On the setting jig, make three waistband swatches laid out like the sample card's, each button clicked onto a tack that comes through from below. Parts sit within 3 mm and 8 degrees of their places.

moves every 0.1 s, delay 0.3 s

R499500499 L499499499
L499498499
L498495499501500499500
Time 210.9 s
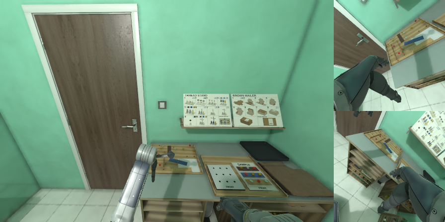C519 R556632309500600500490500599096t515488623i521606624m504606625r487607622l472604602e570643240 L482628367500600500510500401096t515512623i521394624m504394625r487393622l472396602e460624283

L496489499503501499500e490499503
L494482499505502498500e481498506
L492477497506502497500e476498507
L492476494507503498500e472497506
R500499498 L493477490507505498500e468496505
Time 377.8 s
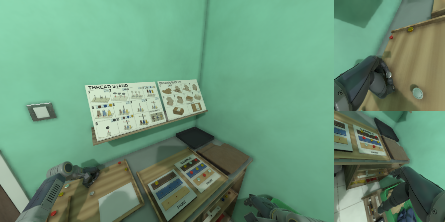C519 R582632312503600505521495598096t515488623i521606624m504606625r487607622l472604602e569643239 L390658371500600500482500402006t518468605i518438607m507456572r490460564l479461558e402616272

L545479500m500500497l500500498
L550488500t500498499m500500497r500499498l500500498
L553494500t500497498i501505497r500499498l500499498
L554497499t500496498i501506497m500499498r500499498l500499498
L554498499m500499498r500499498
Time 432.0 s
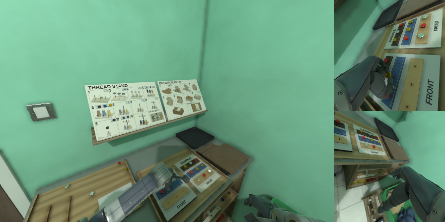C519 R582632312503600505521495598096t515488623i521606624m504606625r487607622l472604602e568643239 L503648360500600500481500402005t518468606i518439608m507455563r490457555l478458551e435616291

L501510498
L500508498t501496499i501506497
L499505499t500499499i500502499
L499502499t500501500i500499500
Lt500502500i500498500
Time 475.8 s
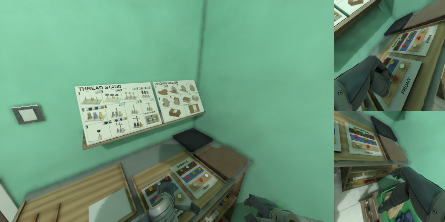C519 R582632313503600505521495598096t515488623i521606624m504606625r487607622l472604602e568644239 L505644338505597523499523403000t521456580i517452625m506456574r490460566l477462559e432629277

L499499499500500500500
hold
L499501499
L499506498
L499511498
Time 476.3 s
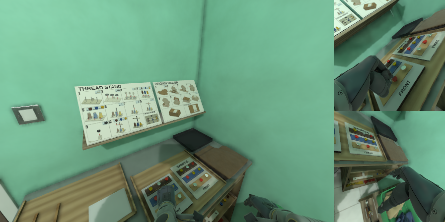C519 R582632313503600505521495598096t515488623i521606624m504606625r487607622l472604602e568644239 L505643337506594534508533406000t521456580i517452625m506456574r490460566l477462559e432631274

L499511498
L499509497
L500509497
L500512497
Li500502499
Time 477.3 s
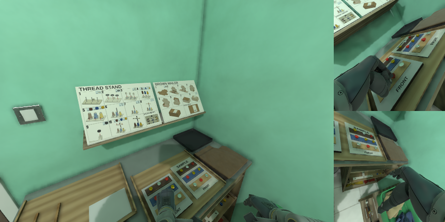C519 R582632313503600505521494598096t515488623i521606624m504606625r487607622l472604602e568644240 L505648337507593536508535407000t521456580i517449625m506456574r490460566l477462559e432634271

L498495500i501505498
L489491494i501505498e494499499
L480491486i500501500e486503487
L476495482i500499501e484508477
L477499484i500498501e486509474
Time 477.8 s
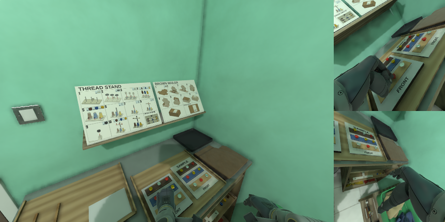C519 R582632313503600505521495598096t515488623i521606624m504606625r487607622l472604602e568644239 L504647337506594534508533406000t521456580i518454624m506456574r490460566l477462559e432633271

L486504491i500498501
L496507497
L500508498
L500508498
L499509497
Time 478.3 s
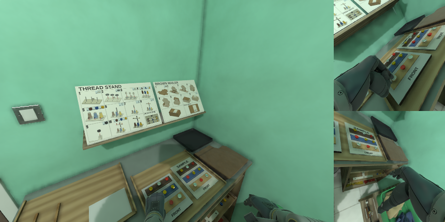C519 R582632313503600505521494598096t515488623i521606624m504606625r487607622l472604602e568644240 L494645330507594534508533406000t521456580i518454624m506456574r490460566l477462559e425637261

L499511497i499499500
L500512499
L499511500i499499500
Li499498501
L499511500
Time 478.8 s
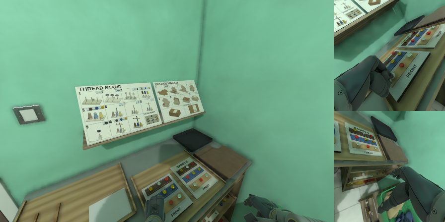C519 R582632313503600505521494598096t515488623i521606624m504606625r487607622l472604602e568644240 L494648330507593535508535406000t521456580i517452625m506456574r490460566l477462559e425638258

Li499498501
Li499500500
Li500501500
Li500502499
L499508501i500503499
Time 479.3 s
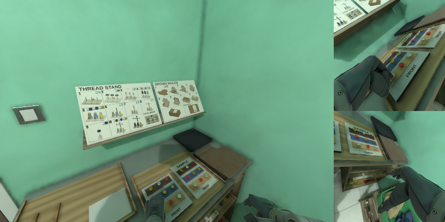C519 R582632313503600505521494598096t515488623i521606624m504606625r487607622l472604602e568644240 L494648330507593536508535407000t521456580i517450625m506456574r490460566l477462559e425638258

L499501502
L502494505
L511491510i500503499
L520491513i500501500e513488532
L525495514i500499500e515487532
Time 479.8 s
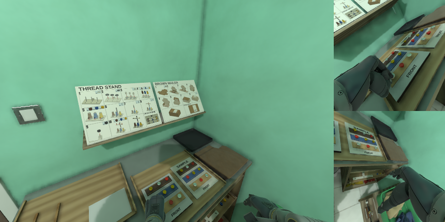C519 R582632313503600505521495598096t515488623i521606624m504606625r487607622l472604602e568644240 L494647330507594534508533406000t521456580i517452625m506456574r490460566l477462559e425638258

L525498515i500499500e517488526
L523499515e518489522
L523500515i500498501e517489520
L523500515i500498501e518489518
L520501512e516490514
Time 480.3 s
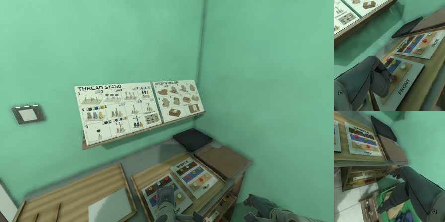C519 R582632313503600505521495598096t515488623i521606624m504606625r487607622l472604602e568644239 L506644338506594533508533406000t521456580i518455624m506456574r490460566l477462559e432632273

L511504506
L502507501
L499508498
L499508497
L499510497i499499500
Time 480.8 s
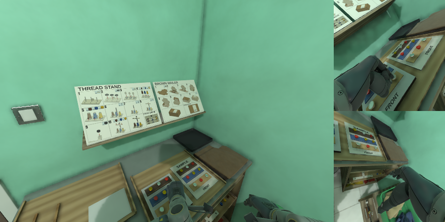C519 R582632312503600505521495598096t515488623i521606624m504606625r487607622l472604602e568644239 L516646344506594533508533406000t521456580i518453624m506456574r490460566l477462559e441627281

L499512497
L498512498
hold
hold
L498502500
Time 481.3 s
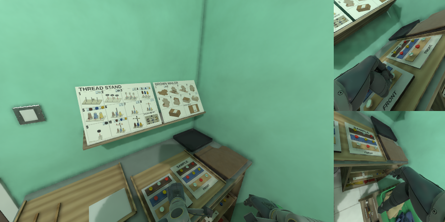C519 R582632313503600505521494598096t515488623i521606624m504606625r487607622l472604602e568644240 L516648344507593535508535407000t521456580i517452624m506456574r490460566l477462559e440629280

L497494503
L491491513
L484491521
L481495525i500498501e488493506
L482498524
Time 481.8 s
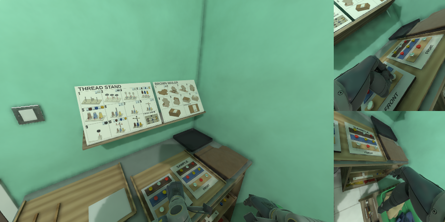C519 R582632313503600505521495598096t515488623i521606624m504606625r487607622l472604602e568644239 L515646345507594534508533406000t521456580i517454624m506456574r490460566l477462559e440628280

L489503514
L496507504
L500508498
L499508497
L499509497
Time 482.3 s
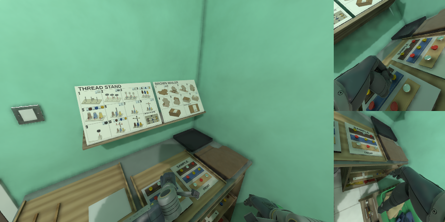C519 R582632312503600505521495598096t515488623i521606624m504606625r487607622l472604602e568644239 L507646356506594533508533406000t521456580i518452625m506456574r490460566l477462559e436625282

L499512497
L499512498
Li500502499
Li500503499
hold
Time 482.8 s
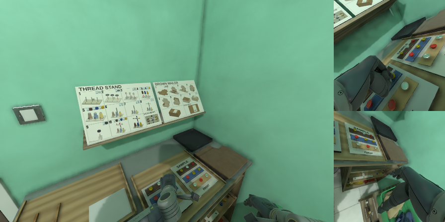C519 R582632313503600505521494598096t515488623i521606624m504606625r487607622l472604602e568644240 L508648357507593535508535407000t521456580i517450625m506456574r490460566l477462559e436627281

hold
L499513498
L499515498
hold
L498515498
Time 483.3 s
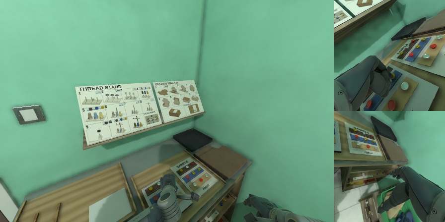C519 R582632313503600505521494598096t515488623i521606624m504606625r487607622l472604602e568644240 L508647357507593536508535407000t521456580i517451625m506456574r490460566l477462559e436627281

hold
Li500503499
hold
L499513499
L499504500
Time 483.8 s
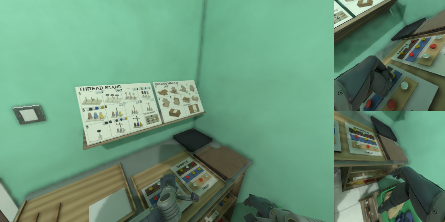C519 R582632313503600505521494598096t515488623i521606624m504606625r487607622l472604602e568644240 L508648357507593536507536407000t521456580i517450625m506456574r490460566l477462559e436627281

L497495500i500503499
L488491494i500503499e491499499
L479490486
L475494482i500499500
L477499483i500498501
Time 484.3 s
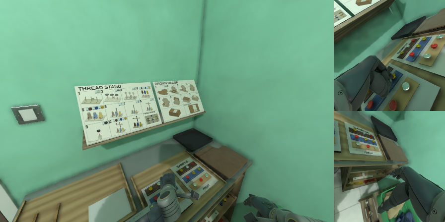C519 R582632313503600505521495598096t515488623i521606624m504606625r487607622l472604602e568644239 L506646356506594534508533406000t521456580i518454624m506456574r490460566l477462559e436627281

L486504490i500498501
L495507496i500498501
L500508499i499498501
L500508498
L500508497
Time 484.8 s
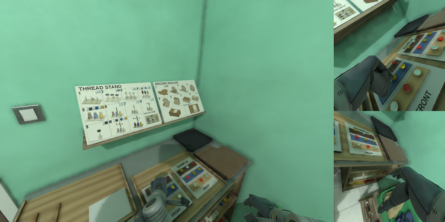C519 R582632313503600505521494598096t515488623i521606624m504606625r487607622l472604602e568644240 L497646349507594534508533406000t521456580i518453624m506456574r490460566l477462559e428631273

L500511497
L500514498i500501500
L499517498e499502497
L499517498i500503499
hold
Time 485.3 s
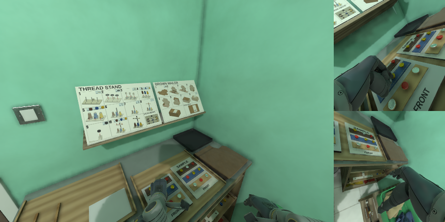C519 R582632313503600505521494598096t515488623i521606624m504606625r487607622l472604602e568644240 L497647349507593535508535407000t521456580i517451625m506456574r490460566l477462559e428633271

L499516500
Li501504499
hold
Li501505499
hold
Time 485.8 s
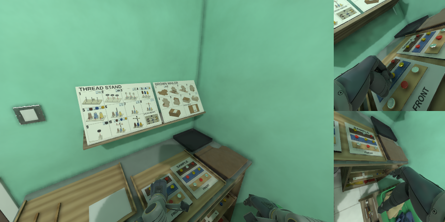C519 R582632313503600505521494598096t515488623i521606624m504606625r487607622l472604602e568644241 L497648349507593537508536407000t521456580i517450625m506456574r490460566l477462559e427633271

Li501506498
L500512500
L499502502
L495493500i501508497
L486490493
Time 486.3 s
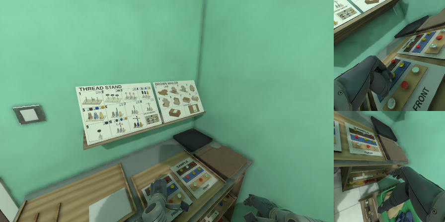C519 R582632313503600505521494598096t515488623i521606624m504606625r487607622l472604602e568644241 L497648349507593537508536407000t521456580i517449626m506456574r490460566l477462559e427633271

L478491485i499500500
L476496481i499497501e486508476
L479500485i499496502e488506477
L489505493e495505485
L497509498e500503492
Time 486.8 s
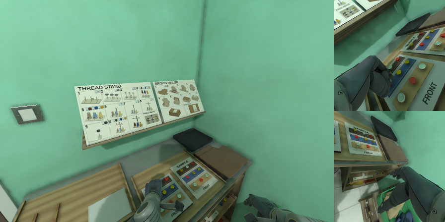C519 R582632312503600505520495598096t515488623i521606624m504606625r487607622l472604602e568643239 L491644345506594534508533406000t521456580i518456623m506456574r490460566l477462559e425633267

L500509499e501502495
L501507498e501502495
L500509497e501503494
L500512497i500498501e501503494
L500515498
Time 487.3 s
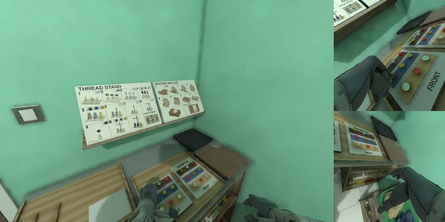C519 R582632313503600505521495598096t515488623i521606624m504606625r487607622l472604602e568644239 L486647342507594534508534406000t521456580i517454624m506456574r490460566l477462559e422636259

L500517498
hold
Li500503499
hold
Li500505498
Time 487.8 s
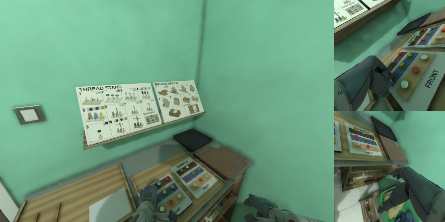C519 R582632313503600505521494598096t515488623i521606624m504606625r487607622l472604602e568644241 L486648342507593536508536407000t521456580i517448626m506456574r490460566l477462559e422638258

hold
Li501504499
Li502510497
hold
L500510502i501508497
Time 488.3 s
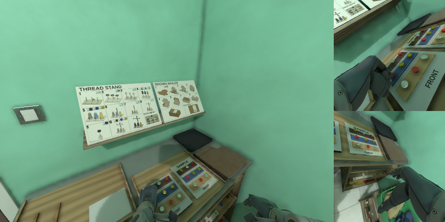C519 R582632313503600505521494598096t515488623i521606624m504606625r487607622l472604602e568644241 L486648342507593537508536407000t521456580i516448626m506456574r490460566l477462559e422638257

L500499503
L496492509i501507498
L489489518i501505498
L483492524t500499500i499500500e490489515
L482496525i499496501e489489512
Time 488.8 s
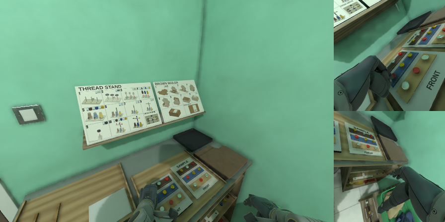C519 R582632313503600505521495598096t515488623i521606624m504606625r487607622l472604602e568644239 L486647342507594534507533406000t521457580i518456623m506456574r490460566l477462559e422637258

L485501520
L493505509
L499508500
L500508497
L500507497
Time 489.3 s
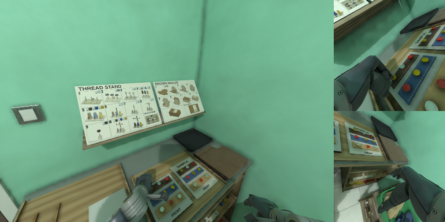C519 R582632312503600505521494598096t515488623i521606624m504606625r487607622l472604602e568644239 L478645354506594533508533406000t521456580i518455623m506456574r490460566l477462559e418632265

L500509497
L499512498i500498501
L499515498i500497501
L500516498
Li499498501
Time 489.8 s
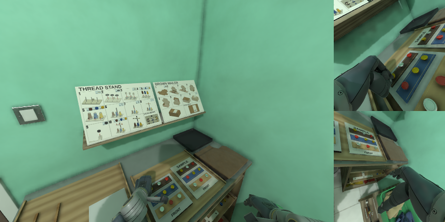C519 R582632313503600505521494598096t515488623i521606624m504606625r487607622l472604602e568644240 L478648354507593535508534406000t521456580i518454624m506456574r490460566l477462559e419634263

hold
hold
L499516500i500501500
hold
L499510501i500502499
